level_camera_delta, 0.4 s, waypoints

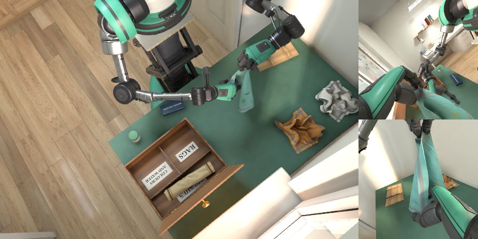R 81 1213 604, 17 72 68, 97 -1 -24, 14, tips 15 31 124, 23 59 126, 6 61 125, -10 40 66, -21 39 59. L 123 1033 577, -37 91 -20, 81 42 40, 0, tips 16 -45 121, 23 -54 124, 5 -54 124, -10 -43 56, -22 -42 51. Base. Camera 2203, -11 93 34, 99 12 0

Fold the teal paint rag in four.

R500500500500500500486t500508500i500490500m500492500r500500500l500500501 L500500500t500495498i500503499m501503499r500500500l501501501 B500500500
